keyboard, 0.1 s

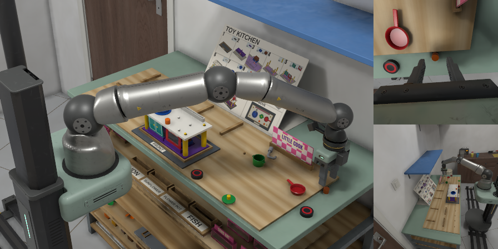R 429 1039 1285, 0 100 0, 75 0 66, 44. Base. Camera 1094, 0 55 84, 100 0 0

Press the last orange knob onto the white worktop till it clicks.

> d1
